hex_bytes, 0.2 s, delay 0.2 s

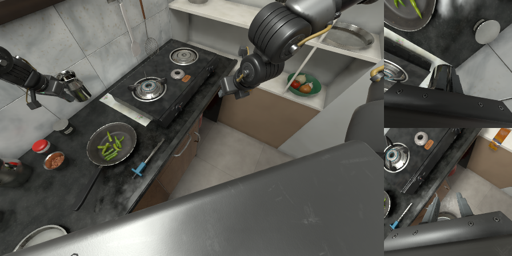R 131 405 409, -15 87 48, 95 0 30, 40. L -537 488 457, 4 94 33, -99 0 14, 8. Base. Head -17 58. Camera 680, 0 85 53, 100 0 0

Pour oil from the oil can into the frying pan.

800800800800800800A3187D7287F48B580BA0DFF3800800800800800
